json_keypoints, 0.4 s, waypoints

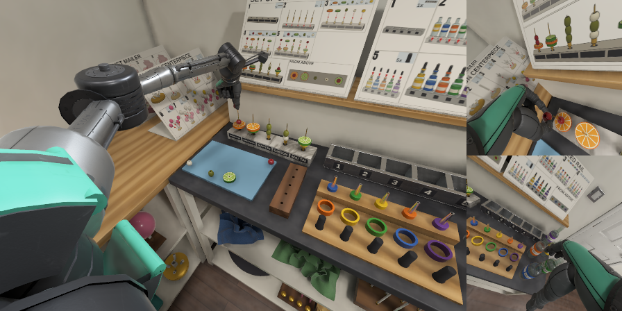R 441 -176 282, 0 0 -100, 100 0 0, 96, tips 15 -12 123, 21 106 124, 4 106 125, -13 107 122, -28 104 102. L 646 533 157, 6 -4 -100, -53 -85 0, 7, tips 15 -31 124, 16 -62 126, 6 -44 68, -10 -41 61, -21 -40 55. Base. Head 41 35. Camera 124 58 515, 53 53 -66, 65 -76 -9
{"right": {"points": [440.9, -176.2, 401.7, 382.9, -176.2, 281.7, 498.9, -176.3, 281.7], "thumb": [14.9, -12.0, 123.1], "index": [21.1, 105.6, 124.2], "middle": [3.9, 106.3, 125.3], "ring": [-12.6, 106.7, 121.6], "little": [-28.2, 104.4, 102.2]}, "left": {"points": [638.4, 537.8, 276.5, 638.9, 521.5, 156.8, 653.4, 544.5, 156.8], "thumb": [14.9, -30.5, 124.1], "index": [15.7, -61.5, 125.8], "middle": [6.4, -43.8, 68.1], "ring": [-9.7, -40.8, 61.0], "little": [-21.3, -40.3, 54.8]}, "base": [0.0, 0.0, 0.000], "head": [0.713, 0.617]}

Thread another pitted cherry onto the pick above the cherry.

{"right": {"points": [441.5, -176.5, 401.4, 383.4, -176.5, 281.5, 499.4, -176.6, 281.4]}, "left": {"points": [647.0, 538.8, 266.5, 649.3, 525.7, 146.8, 659.9, 542.6, 146.8], "thumb": [16.0, -36.2, 122.8], "index": [16.3, -56.1, 124.3], "middle": [6.3, -43.7, 68.8], "ring": [-9.8, -40.5, 61.1], "little": [-21.0, -40.3, 54.7]}, "base": [0.0, 0.1, 0.000]}
